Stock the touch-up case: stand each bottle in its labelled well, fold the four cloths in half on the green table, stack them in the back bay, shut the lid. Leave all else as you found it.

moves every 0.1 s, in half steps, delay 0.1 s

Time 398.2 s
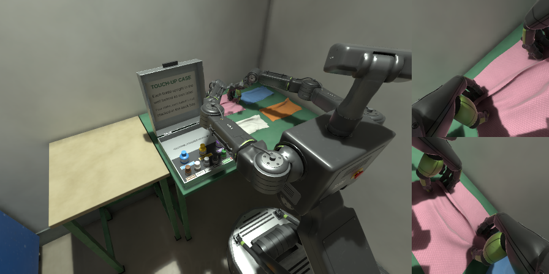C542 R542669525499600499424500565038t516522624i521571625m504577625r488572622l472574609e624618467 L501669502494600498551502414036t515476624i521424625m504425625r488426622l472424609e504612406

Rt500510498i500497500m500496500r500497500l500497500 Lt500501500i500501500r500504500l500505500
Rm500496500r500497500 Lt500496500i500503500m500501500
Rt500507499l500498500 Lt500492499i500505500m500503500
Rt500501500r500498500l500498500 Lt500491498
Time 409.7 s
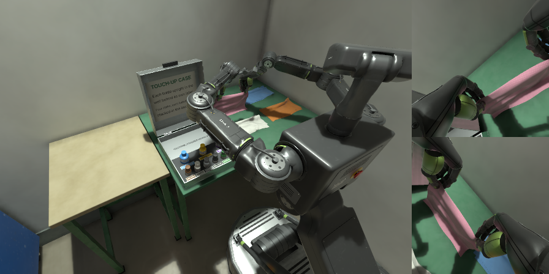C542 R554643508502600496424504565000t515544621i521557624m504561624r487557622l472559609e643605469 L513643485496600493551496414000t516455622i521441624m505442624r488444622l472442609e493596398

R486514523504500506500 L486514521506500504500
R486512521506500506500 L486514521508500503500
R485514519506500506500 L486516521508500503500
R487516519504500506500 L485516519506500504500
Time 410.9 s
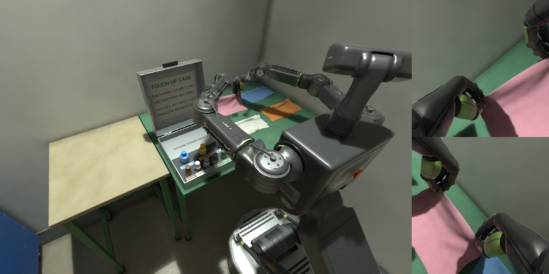C542 R545655524489599506424488564000t515544621i521557624m504561624r487557622l472559609e636615469 L504656501488599507551512415000t516455622i521441624m505442624r488444622l472442609e498605403

R489522515506500506500 L489524515506500504500
R491524515506500506500 L489524515506500506500e511512507
R491524513504500506500 L491524513508500505500
R493524511504500506500e492512497 L491524511508500503500
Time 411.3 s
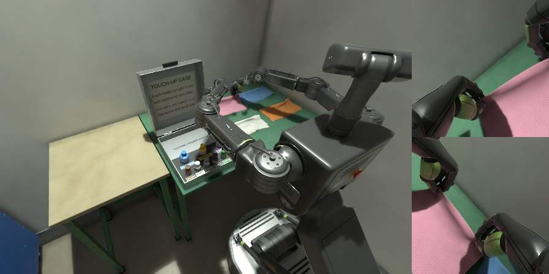C542 R543661528485598510425482563000t515544621i521557624m504561624r487557622l472559609e634618468 L502662505485598512550518415000t516455622i521441624m505442624r488444622l472442609e500609404

R495522508504502506500 L493524509506500502500
R494520506504502506500 L494520506504500504500
L498512502
R500502498
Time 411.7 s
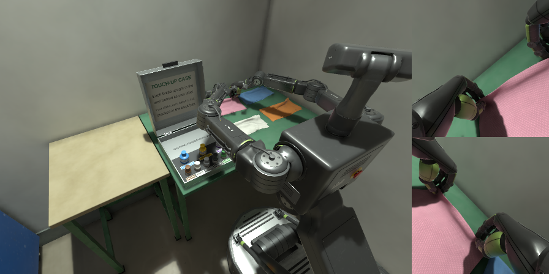C542 R541666530482597513426478563000t515544621i521557624m504561624r487557622l472559609e632621468 L500667507483597515550522416000t516455622i521441624m505442624r488444622l472442609e501612405

hold
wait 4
L498496498
hold
hold
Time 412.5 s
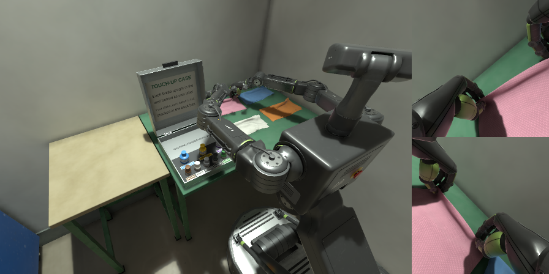C542 R541666530481597513426477563000t515544621i521557624m504561624r487557622l472559609e633622468 L500667507482597515550522416000t516455622i521441624m505442624r488444622l472442609e501613405

hold
R498494498502500500500 L498496498502500500500
R496494498502500502500t501501500 L498496500504500502500
R496494498502500504500t501500501i500498500m500500501 L498496500t500501500r500499500l500499500
R496494498t501499501i500499500 L498496500502500502500t499508502i500499501m499497501r500495500l500496500
R496494500502500502500t501497501i500501500m500501501r500501500l500501500 L498494502504500502500t499513503i500497501m499496501r500493500l500493500
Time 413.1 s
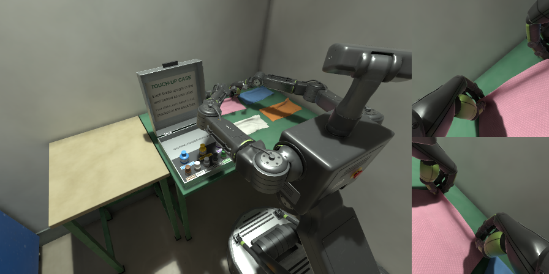C542 R540666531480597514426476563000t515544622i521557624m504561624r487557622l472559609e633622468 L500666508482597517550524417000t516455622i521441624m505442624r488444622l472442609e501613405

R496494498504500502500t500490502i500505501m500503501r500506500l500506500 L498494502504500502500t499515502i500493501m500493501r500491500l500492500
R498494498504500504500t500486502i500508501m500504501r500508500l500508500 L498494500504500502500
R498494498r500508500l500508500 L498494500t500506500i500496500m500496500r500495500l500496500
R496494498502500502500t500490500i500507500m500505500r500507500l500507500 L498494500502500502500t500504500i500496500m500496500r500496500l500496500
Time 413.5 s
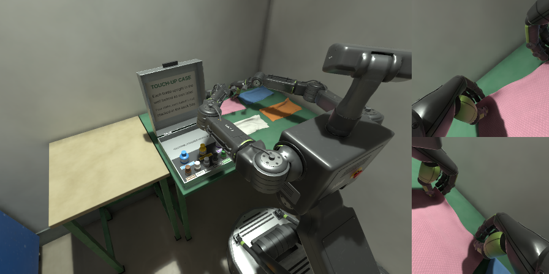C542 R540665531478596516427473562012t515535624i521561625m504563625r487562622l472564609e633622468 L499666509481596520549527417019t515470624i521436625m504436625r488435622l472434609e501613405

R496494498502500504500t500495500 L498494500504500502500t500506500i500495500m500494500r500495500l500494500
R496494498502500504500t500494500i500505500m500505500r500505500l500505500 L498494500504500502500
R498496498502500502500t500495500i500504500m500504500r500504500l500504500 L498496500502500502500t500505500i500496500m500496500r500496500l501496500
R498498498502500502500i500504500m500504500r500504500l500504500 L498498500502500502500
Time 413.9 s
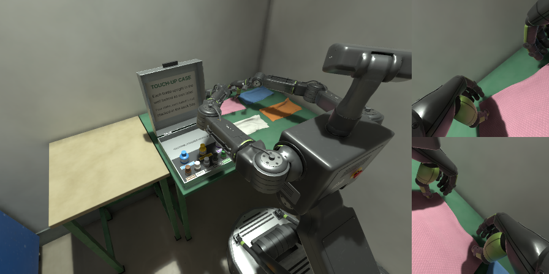C542 R539665532476596518427470562028t515526624i521568625m504568625r487569622l472571609e633623468 L499665510479595522549529418030t515476624i521431625m504430625r488430622l472428609e501613405

R500502496 L500502498
R500504496 L500504496l500499500
R500506496 L502506496
R500506496 L500508498
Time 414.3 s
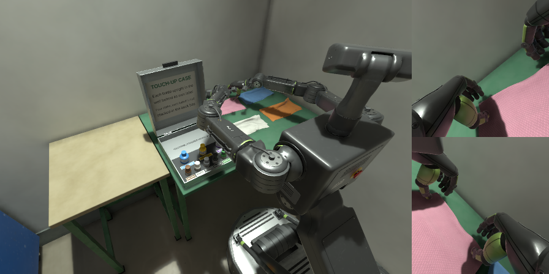C542 R539665532475595518428469562035t515522624i521572625m504572625r487573622l472575609e633623467 L499666510479595523549530418035t515478624i521428625m504428625r488428622l473426609e502614405

R500506498 L500506498
R496502502 L496502502
R494500506 L494500506
R493500511 L493500509
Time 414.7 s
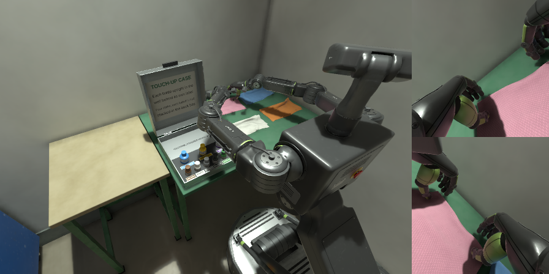C542 R538667532475595518428469562036t515522624i521572625m504572625r487573622l472575609e632624467 L498667510479595523548531418035t515478624i521428625m504428625r488428622l473425609e502615405

R491500513 L491500511
R491500511 L491500511
R491500511 L493500511t501500501
R493500511t499500501 L493500511
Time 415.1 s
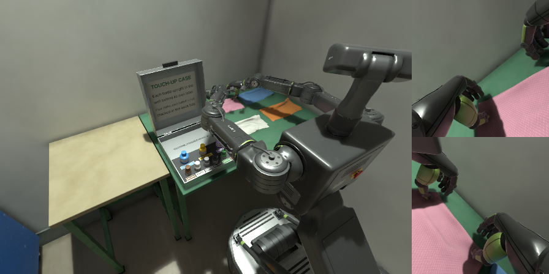C542 R537667535476595518427470562036t516522624i521572625m504572625r487573622l472575609e628624467 L497667513479595522549530418035t514479624i521428625m504428625r488428622l473425609e505615407

R493500511 L491500509
R491500513 L491502509t501499500
R491502513 L493502509t501498500
Rt499500500 L496502504
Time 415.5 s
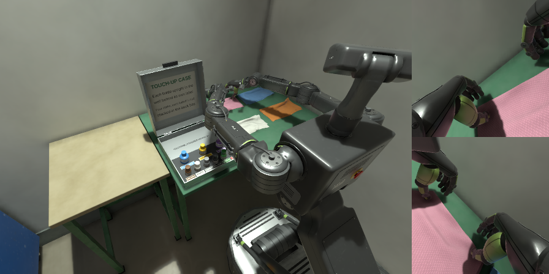C542 R535666537475595518427470562036t515521625i521572625m504572625r487573622l472575609e623624466 L495667516479595523549530418036t515479625i521428625m504428625r488428622l473425609e509616409

hold
Rt499500499
hold
R500500500 L498500498t501499499
R500490498 L498490498
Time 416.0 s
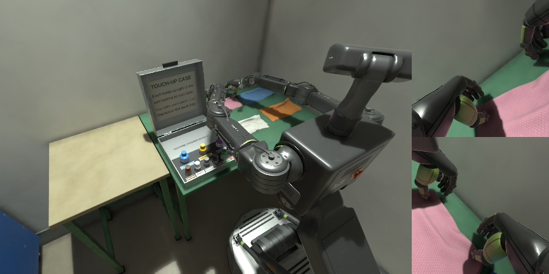C542 R534666538476595518427470562036t515522624i521572625m504572625r487573622l472575609e621624466 L495667516479595523549530418035t515478625i521428625m504428625r488428622l473425609e511617409

R500480498 L500480498t500500499
R502470496 L502470496
R504466494t500499500i500501500m500501500r500501500l501501500 L502468494t499502500i500499500m500499500r500499500l500499500
R507468489500500498500 L503468490500500498500
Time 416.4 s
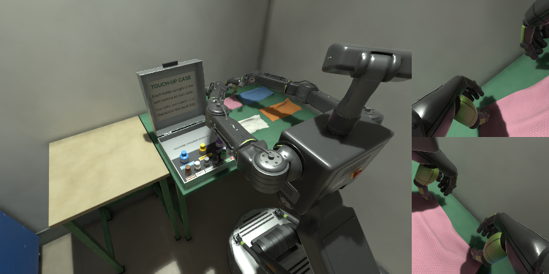C542 R534662539476595518427469562036t514522624i521572625m504572625r487573622l472575609e622622466 L495663517478595523549531418034t516478624i521428625m504428625r488428622l473425609e510615409

R509470485498500496500t501497500i500503500m500503500r500503500l500503500 L507470485496500496500t499504500i500496500m500496500r500496500l500497500
R513472481493500492500l500503500e504492504 L510470479492500495500r500497500l500497500e492474497
R516472479491500489500t500495500i500505500m500505500r500505500l500505500e508472503 L514470475487500493500t500505500i500495500m500495500r500495500l500495500
R518474475491500489500 L516472473487500493500
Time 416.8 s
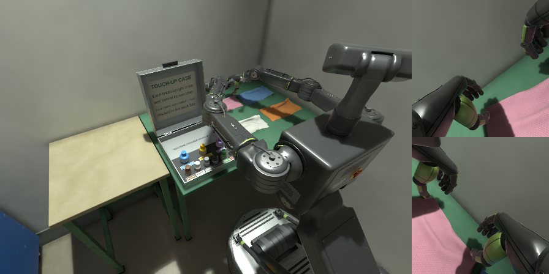C542 R537657536479597515426475563041t515519624i521575625m504575625r487575622l472578609e625619467 L496657514481596518550526417041t515481624i521425625m504425625r488424622l473422609e507610408

R520472474491500489500t500496500i500504500m500504500r500504500l500504500 L516474473487500493500t500504500i500496500m500496500r500496500l500496500
R518480477491498491500 L512476475489500493500
R513484483493498492500 L510480479492502495500
R507488489 L507488487
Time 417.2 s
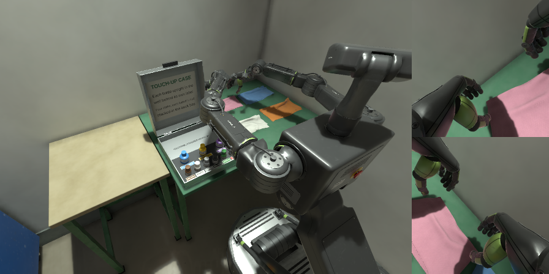C542 R541652531487599509425484564050t515515624i521579625m504579626r487580622l472582609e628614468 L500652508486599510551516415050t515485624i521421625m504420625r488420622l473418609e504606407

R502492494498500498500 L502494494498500498500
hold
L500498498
hold
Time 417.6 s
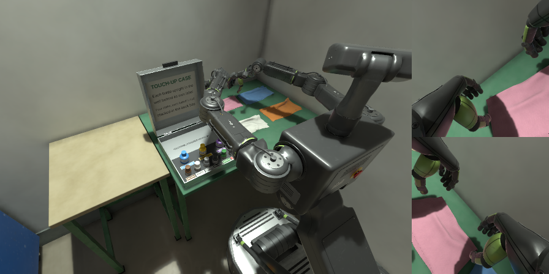C542 R542651530488599507424486564050t515515624i521579625m504580626r487580622l472582609e628613468 L500651507487599508551514415050t515485624i521420625m504420625r488420622l473418609e504605406

L502498496
R502498494 L501498492 B502500500
R505498488 L503498488 B505500500
R507500483 L505498484 B508500500
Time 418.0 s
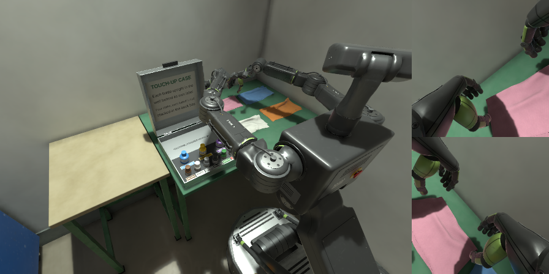C542 R542651530488599507424486564050t515515624i521579625m504580626r487580622l472582609e629613469 L501651507487599508550514415050t515485624i521420625m504420625r488420622l473418609e503605406

R508500479 L509498481 B511500500
R512498477 L510498477 B513500500
R512496477 L512498475 B513500500
R510496477 L512498477 B512500500
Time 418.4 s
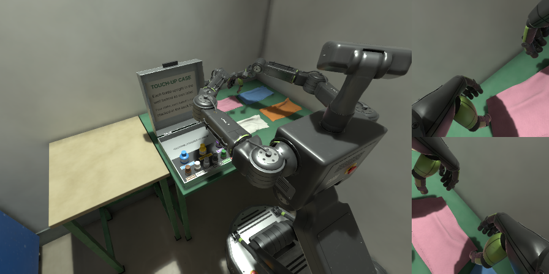C542 R542652531488599508424486564050t515515624i521579625m504580626r487580622l472582609e631613473 L500651507487599508551514415050t515485624i521420625m504420625r488420622l473418609e497604408

R510496477 L508496479 B511500500
R509496481 L507496483 B508499500
L503498490500500500500 B505499500
L504498494
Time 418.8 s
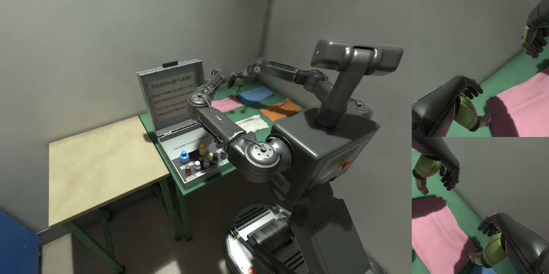C542 R541652531488599507424486564050t515515624i521579625m504580626r487580622l472582609e634613477 L500651508487599508551514415050t515485624i521420625m504420625r488420622l473418609e492604410

hold
R500496496
hold
L500498498
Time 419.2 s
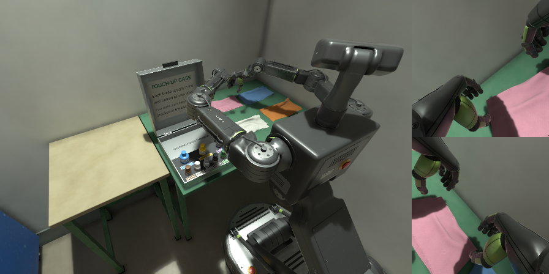C542 R542651531488599507424486564050t515515624i521579625m504580626r487580622l472582609e634613478 L500651508487599508551514415050t515485624i521420625m504420625r488420622l473418609e492604410

hold
hold
R494506500496500498500t500498500i500502500m500501500r500502500l500501500 L498508504496498498500t500501500r500499500l500499500
R486516503492502495500t500495500i500504500m500504500r500504500l500504500 L495518512492496495500t500503500i500498500m500498500r500498500l500498500
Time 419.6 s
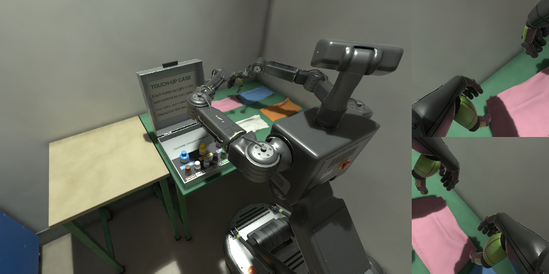C542 R541652531488599507424487564050t515515624i521579625m504580626r487580622l472582609e634613478 L500651508487599508551513415050t515485624i521420625m504420625r488420622l473418609e492604410

R478526506487502491500 L492530523489496491500
R475532508485502491500t500495500i500504500m500504500r500504500l500504500 L490536527487496491500i500497500m500498500r500498500l500498500
R478534506487502491500 L492536523487496493500
R484532503491500493500 L493532517489496493500m500499500
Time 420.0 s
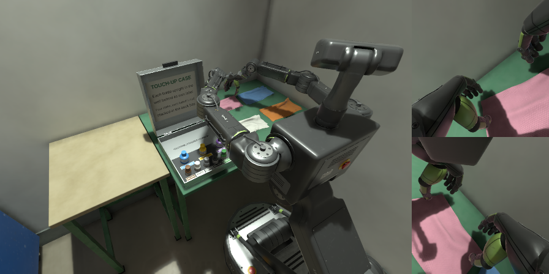C542 R537658533494600497425498566060t515509624i521584625m503584626r487584622l472587609e624614477 L499659513493600498554502416055t515488624i521418625m504418625r488418622l472415609e501608416

R490528501496500496500 L497530508
R496526498 L500528500
R498522496 L498524496
R500520496 L498520496
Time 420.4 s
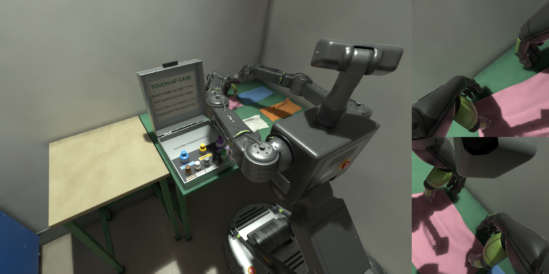C542 R535665533497600493425502566062t515508624i521585625m503585625r487585622l472588609e617617475 L498666515496600494555497417056t515488624i521417625m504418625r488417622l472415609e510612420

R502516498 L500512496
R502508498 L502510496
R500504498 L500508496
R500506496m501501500 L500508496
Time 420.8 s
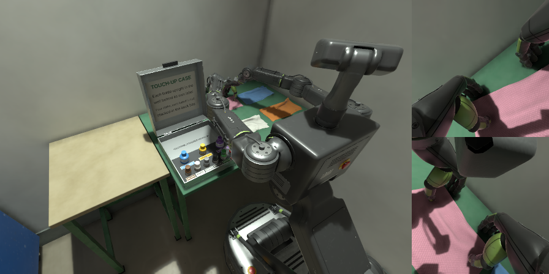C542 R535668533497600494425502566062t515508624i521585625m503584625r487585622l472588609e617619475 L498669516495600495555498417056t515488624i521417625m504418625r488417622l472415609e511614420

R500506496
R500506498
hold
hold
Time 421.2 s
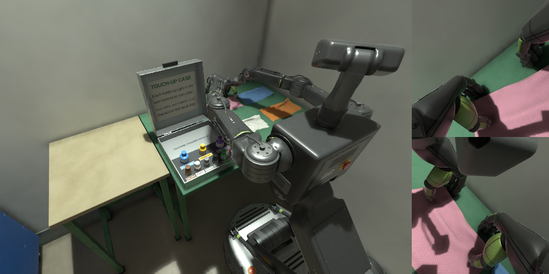C542 R535668533496600494425501566062t515508624i521585625m504584625r487585622l472588609e616619475 L498669516495600496555499417055t515488624i521418625m504418625r488417622l472415609e511614421

R502504494t500503500i500499500m500500501r500495500l500495500 L502506494t500499500i500500501m500501500r500501500l500501500
R504504494500500500500t500502500 L503506492498500500500m500500501r500503500l500504500
R504504494500500502500t500507500i499497500m500498500r500494500l500495500 L503506490500500502500t501494500i500503500m500501500r500506500l500506500
R504504494t500509500i499495500m500497500l500497500 Lt501491500i500505500m500502500
